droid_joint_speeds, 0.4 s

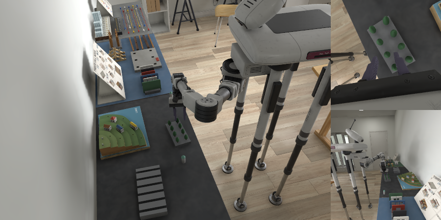R joints -59 105 92 143 -92 -101 -167, 536 26 92, 5 42 -91, 99 -11 0, 40. Torso joints 600. Base. Camera 637 1021 1084, -2 -74 -68, -99 10 -8

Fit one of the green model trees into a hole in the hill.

[0.02, -0.08, 0.23, 0.00, 0.23, 0.05, 0.03, 0.64, 0.000, 0.000, 0.000, 0.000]
